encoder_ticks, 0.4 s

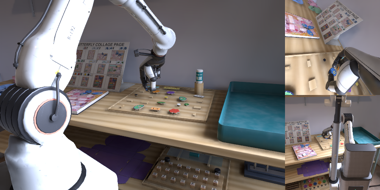R joints -9 27 95 31 52 -97, 662 214 46, 0 0 -100, 45 89 0, 16, tips 25 40 155, 25 90 157, 9 64 89, -14 60 80, -31 59 72. Torso joints 401. Base. Camera -88 -465 353, 69 66 -31, 68 -73 -4
1951,2355,3125,2405,2634,941,16,25,40,155,25,90,157,9,64,89,-14,60,80,-31,59,72,401,0,0,2048

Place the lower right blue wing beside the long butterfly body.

1874,2271,3240,2412,2419,1251,1,25,44,153,26,85,155,9,64,88,-15,62,79,-31,59,72,401,0,0,2048
